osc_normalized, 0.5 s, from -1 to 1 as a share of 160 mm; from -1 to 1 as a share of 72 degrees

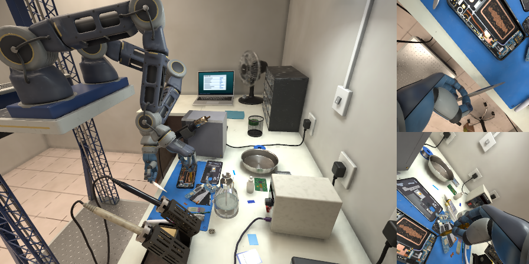R 644 -100 97, 12 -7 -99, 99 -11 13, 0, tips 17 34 103, 21 47 105, 5 44 105, -9 32 50. L 484 -117 24, 15 -94 -32, 10 -30 95, 0, tips 15 -31 90, 17 -43 92, 6 -37 58, -8 -34 51. Camera 813 -630 516, -21 87 -45, 98 20 -6

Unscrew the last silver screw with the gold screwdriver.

[0.008, 0.004, 0.000, 0.001, -0.002, 0.701, 1.00, 0.000, 0.000, 0.000, 0.000, 0.000, 0.000, 0.000, 0.000, 0.000, 0.000, 0.000, 0.000, 0.000, 0.001, 0.000, 0.000, 0.000, 0.000, 1.00, 0.000, 0.000, 0.000, 0.000, 0.000, 0.000, 0.000, 0.000, 0.000, 0.000, 0.000, 0.000]
